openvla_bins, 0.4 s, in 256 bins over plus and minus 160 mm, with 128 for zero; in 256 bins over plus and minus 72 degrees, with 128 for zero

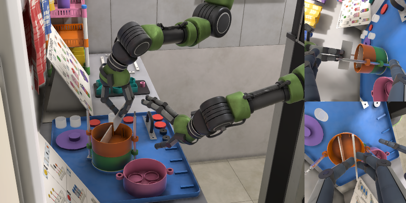R -101 28 1210, 8 90 44, 97 3 -23, 0, tips 0 -8 145, 12 8 146, -12 8 146. L 0 67 1211, -83 -12 55, 20 86 48, 126, tips 0 84 140, 12 -83 141, -12 -83 141. Base. Camera 761, 2 -89 -45

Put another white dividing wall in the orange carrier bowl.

127 138 132 128 128 128 0 128 128 128 128 128 128 128 128 128 123 145 107 78 151 148 255 128 128 128 128 128 128 128 128 128 128 128 128
